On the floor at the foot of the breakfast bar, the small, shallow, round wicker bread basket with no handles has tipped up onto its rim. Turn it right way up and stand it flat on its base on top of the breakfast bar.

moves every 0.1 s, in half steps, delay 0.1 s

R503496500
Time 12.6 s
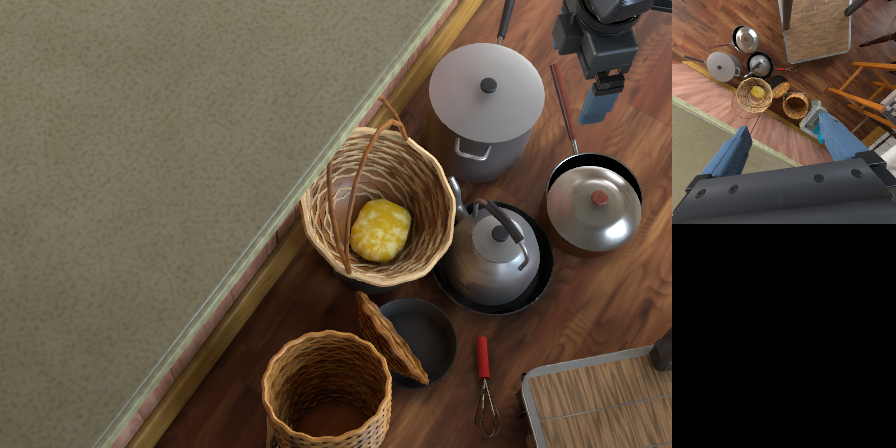C565 R572774421500600500519500402094e649758438

R503500500
R501508498e500510500
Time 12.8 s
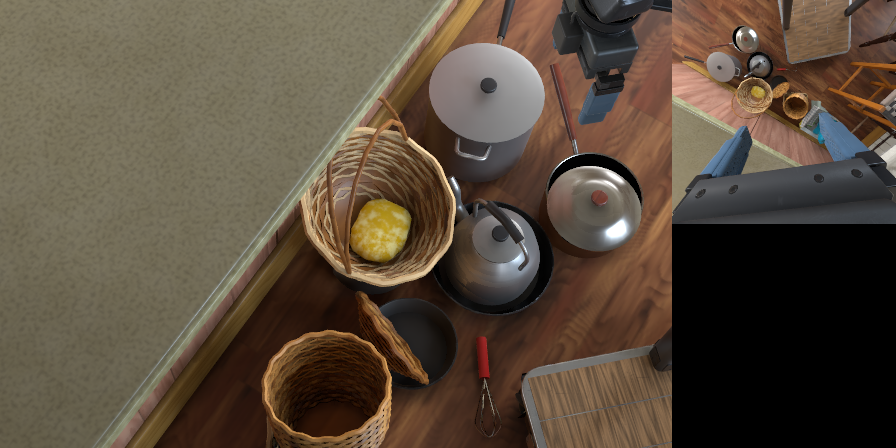C565 R572775421500600500519500402094e649758439

R503518497e500522500
R504528498e500532500
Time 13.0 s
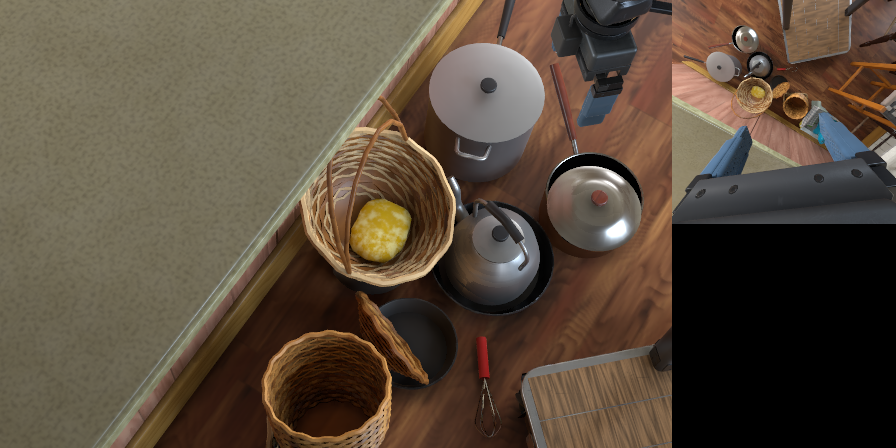C565 R572777421500600500519500402094e649761439

R503536500e500538500
R503544500e502546501
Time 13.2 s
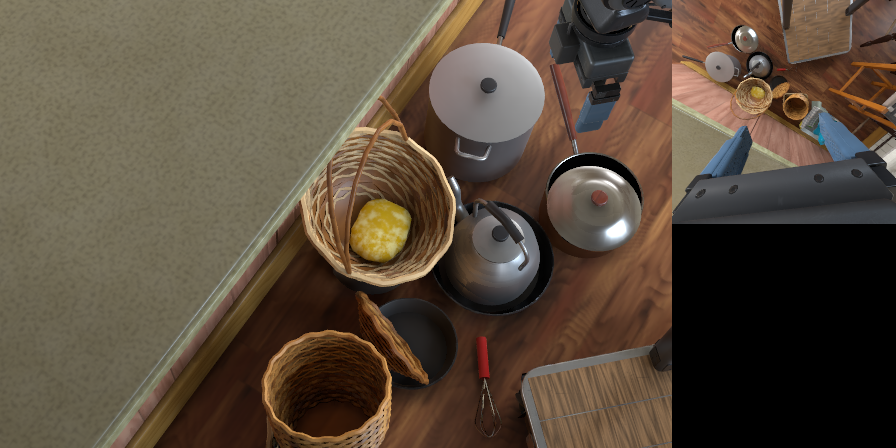C565 R572781421500600500519500402094e650765439

R501548498e502548501
R501544498e502546501
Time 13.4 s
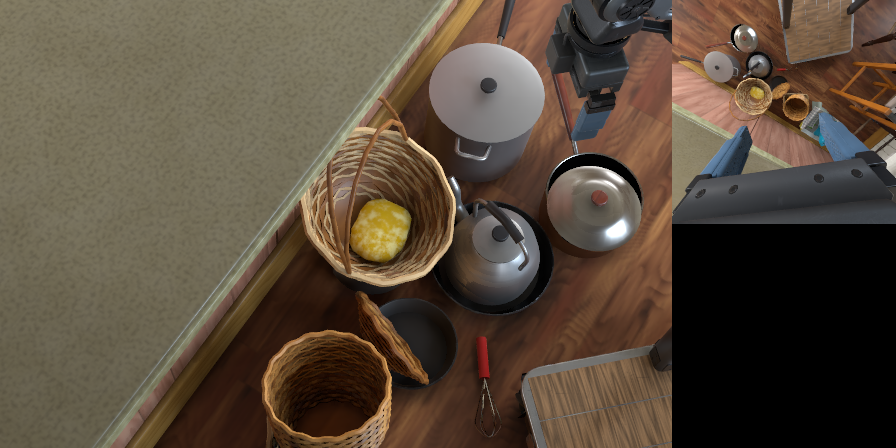C565 R572787421500600500519500402094e650770439

R503538500e500542500
R504538498e500542500
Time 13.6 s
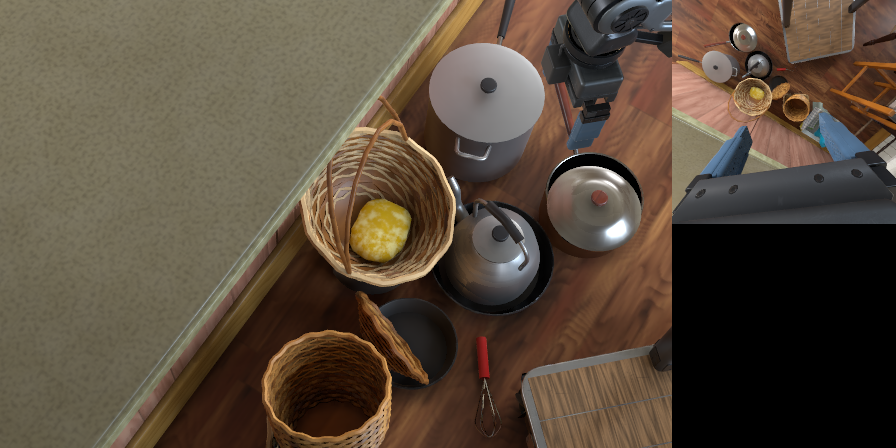C565 R572793421500600500519500402094e650775439

R504538498e500542500
R501536498e500540500
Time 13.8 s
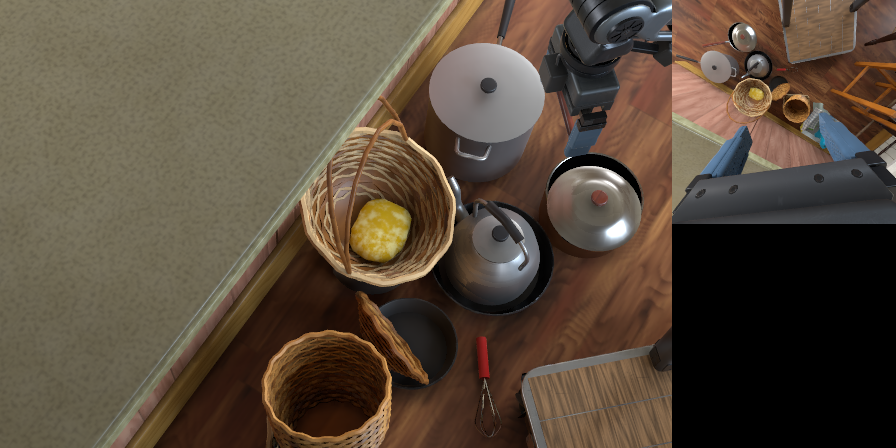C565 R572796421500600500519500402094e650779439

R501536498e500540500
R501536498e500538500
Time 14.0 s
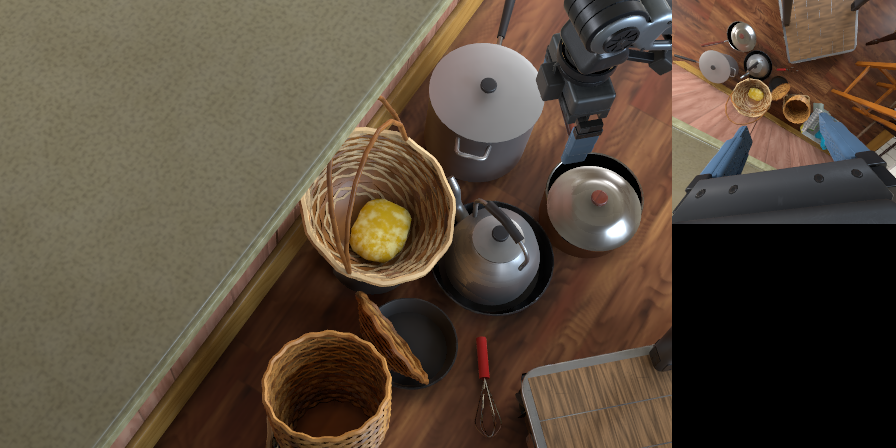C565 R572801421500600500519500402094e650784439

R503534500e500538500
R503536500e500540500
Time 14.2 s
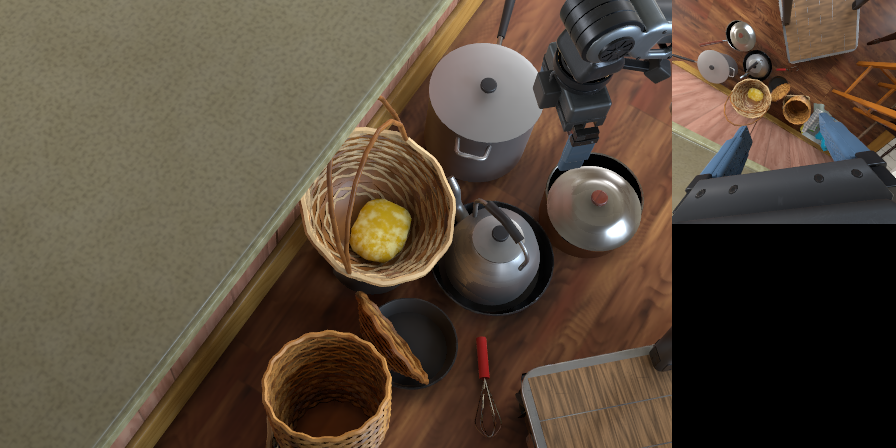C565 R572806421500600500519500402094e650788439

R503538500e500542500
R501540498e500542500
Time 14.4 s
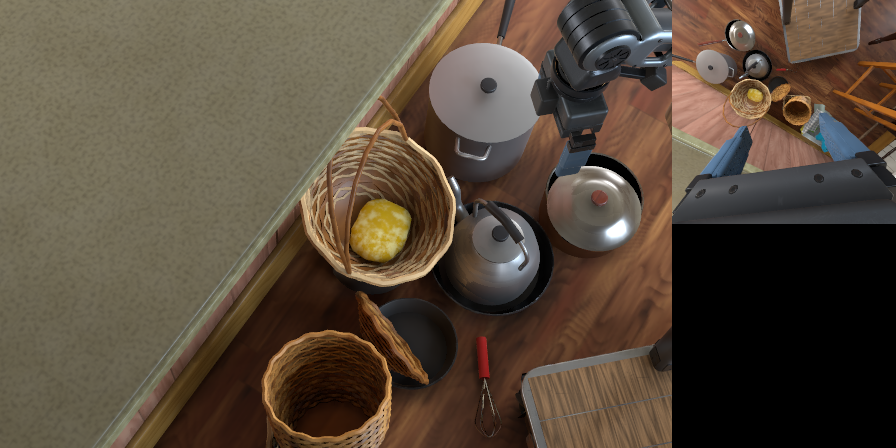C565 R572809421500600500519500402094e650793439

R501538498e500542500
R503540500e500542500
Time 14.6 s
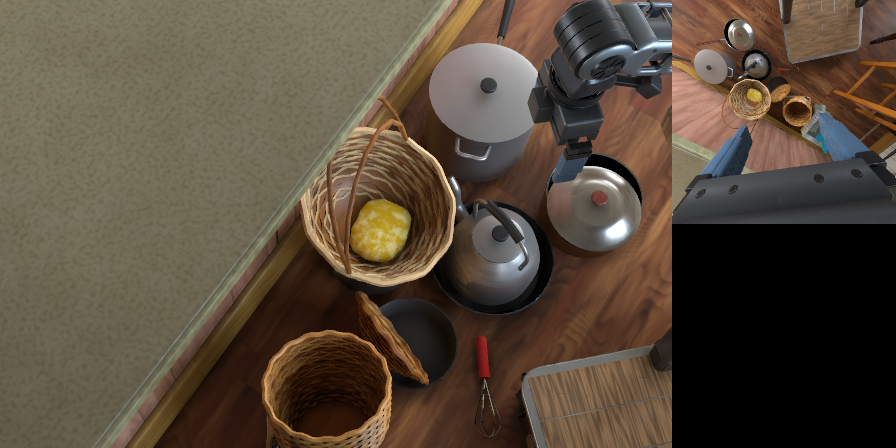C565 R572815421500600500519500402094e650797439

R503536500e500540500
R504536498e500540500
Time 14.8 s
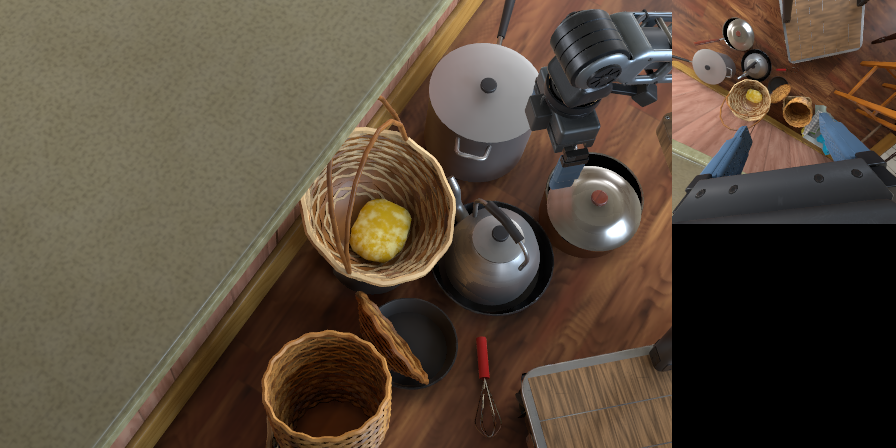C565 R572820421500600500519500402094e650802439

R503534497e500538500
R501536498e500540500
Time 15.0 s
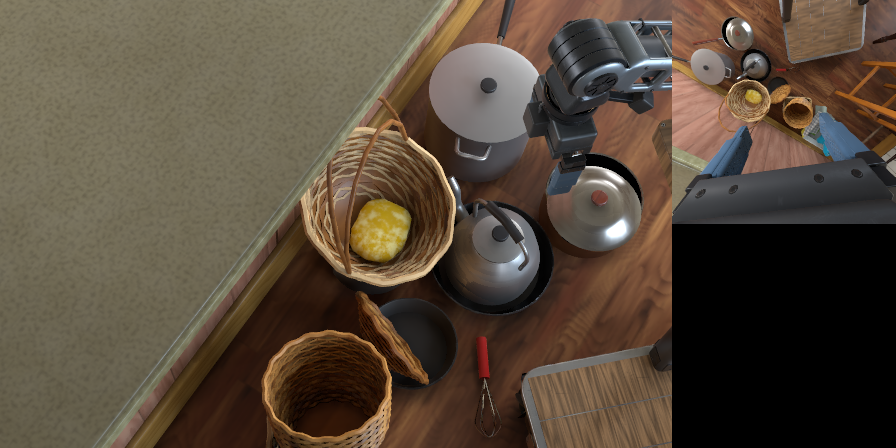C565 R572823421500600500519500402094e650806439

R501534498e500538500
R503526500e500532497
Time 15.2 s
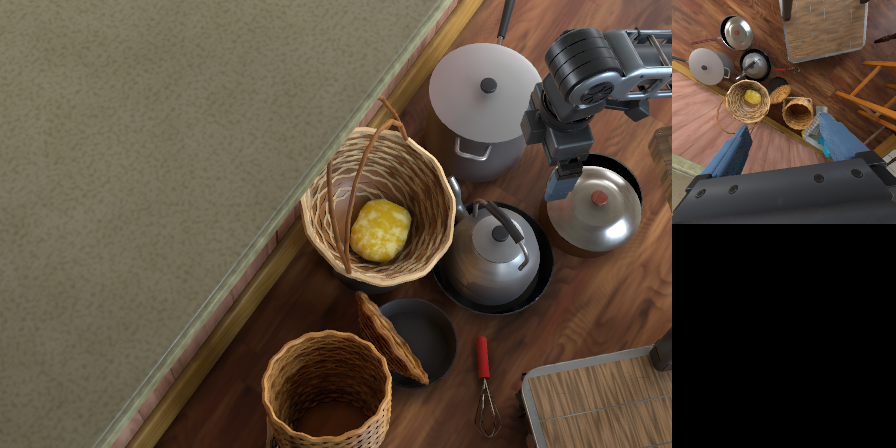C565 R572827421500600500519500402094e650810439

R503518500e500524497
hold
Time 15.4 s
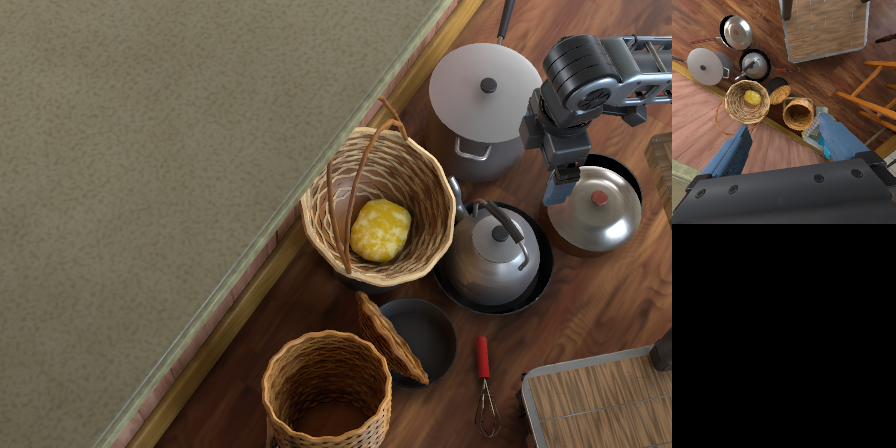C565 R572829421500600500519500402094e650813438

R501500498
hold
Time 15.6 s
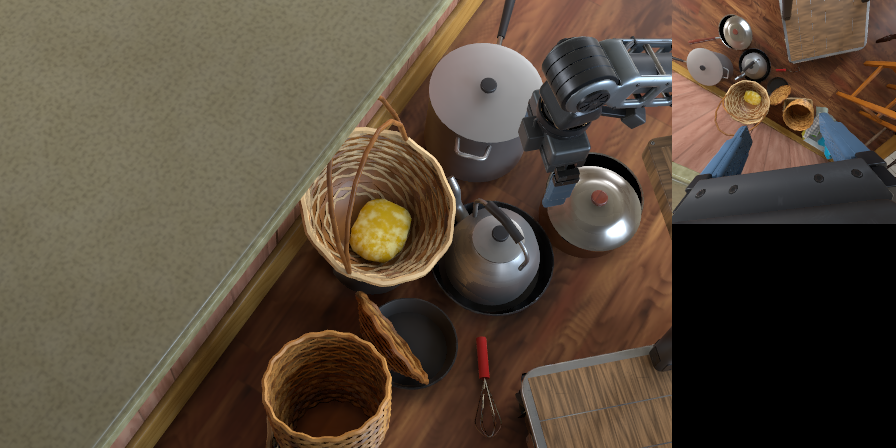C565 R572829421500600500519500402094e649813438

hold
hold
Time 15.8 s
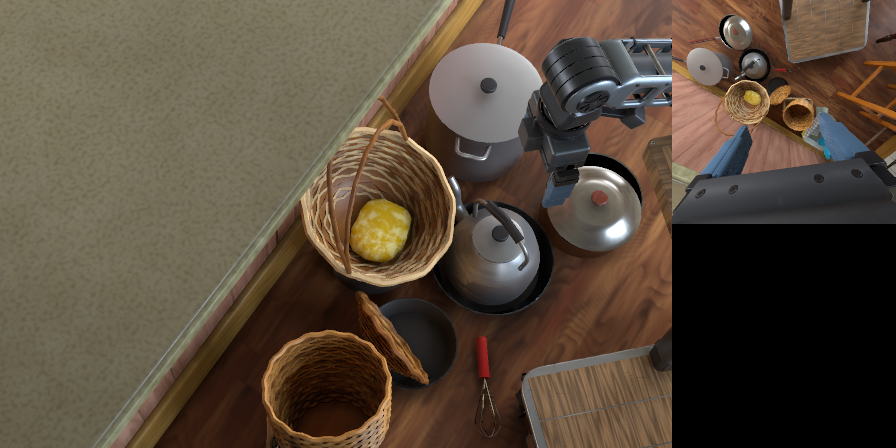C565 R572830421500600500519500402094e649813438

R496516502500502500500e508494496
R489536507500504500500e515492494
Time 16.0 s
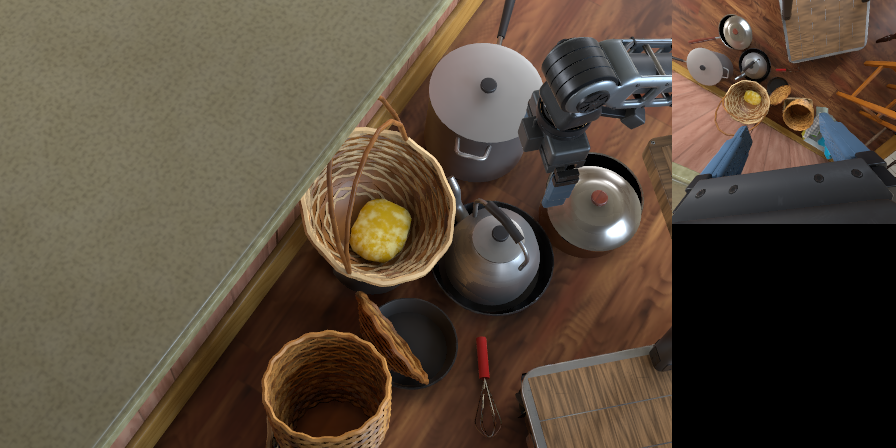C565 R571832421500600500518500402094e650813438

R483556511497508500500e515494494
R477570515494512500500e511498496
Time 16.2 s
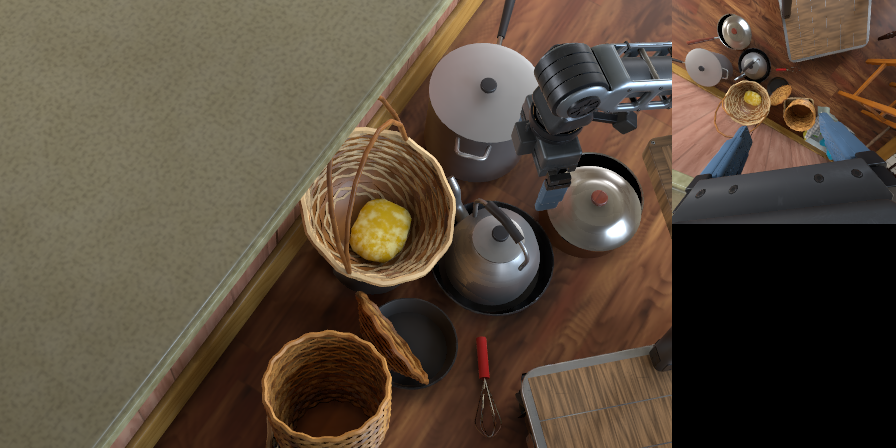C565 R570837422501600499516499401094e651812438

R473584517494516500500e506502500
R472592515494518500500e500508503
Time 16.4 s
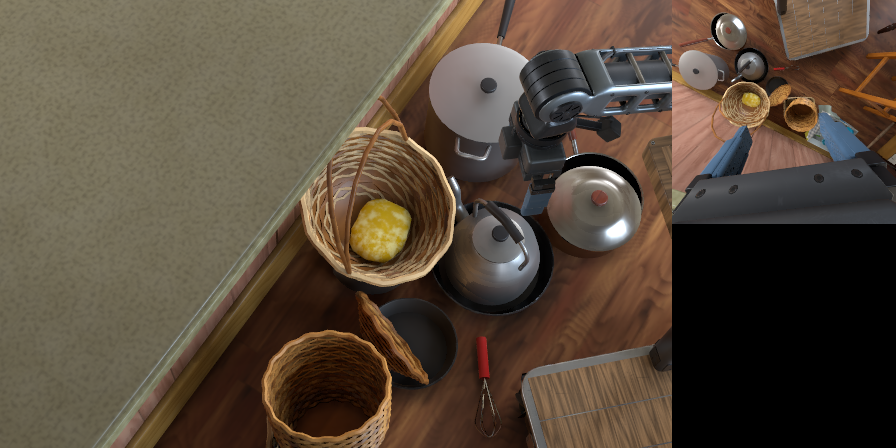C565 R567846424501600497510497401094e652812437

R472596515494520500500e494520508
R472596515494522500500e486540514
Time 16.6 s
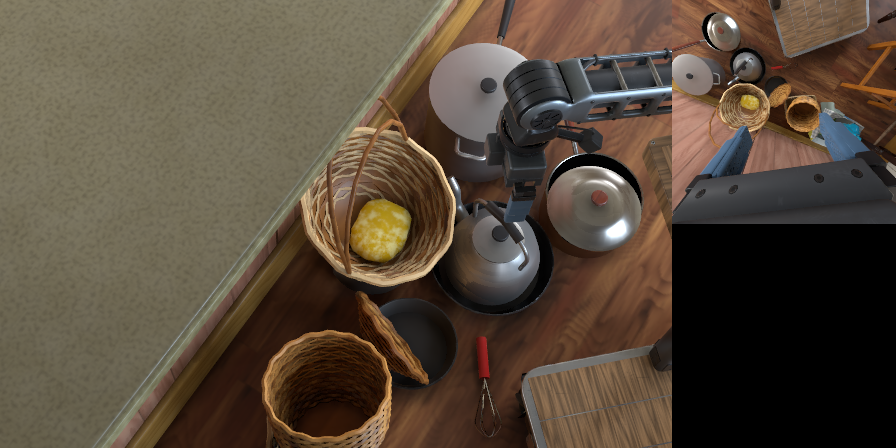C565 R562860427501600494500494400094e651814438

R472596515493524502500e483552517
R473596514493524502500e484556516
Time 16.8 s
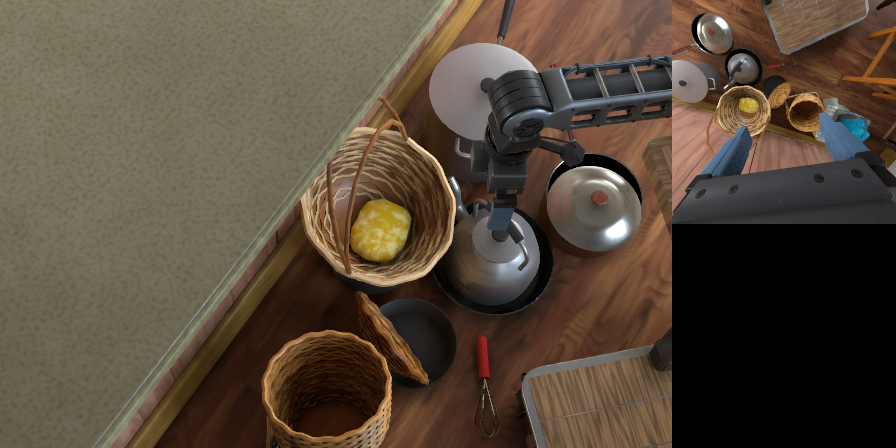C565 R559871428500600491491491401094e649819440

R473596511493524502500e483558514
R473596511494526500500e480576515
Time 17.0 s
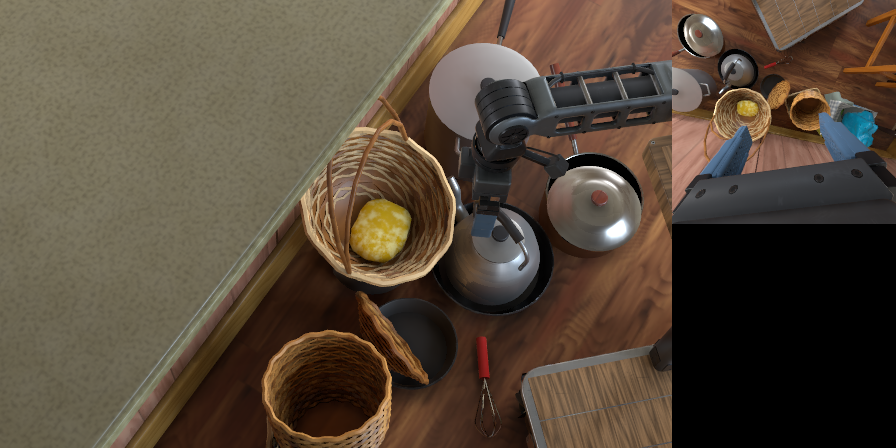C565 R557879429499599489484489402094e647826442

R473598511494528500500
R474600509493528502493
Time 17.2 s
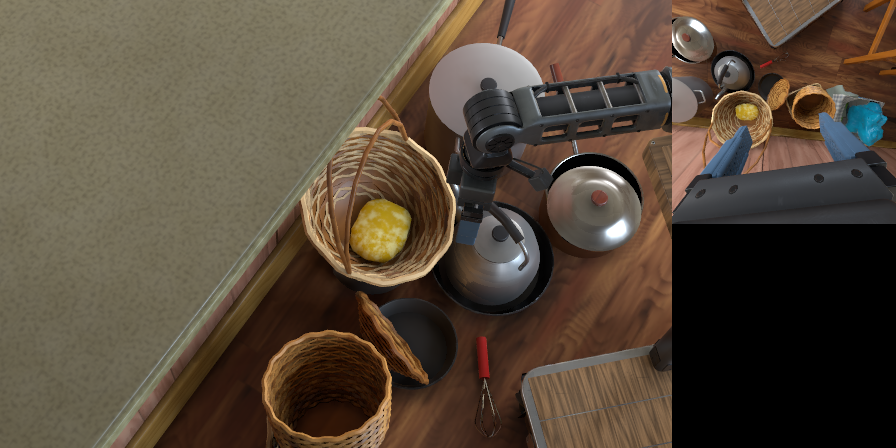C565 R554890431498599487474487404094e645835443

R477594509495528503500
R476598506496530502485e489562501
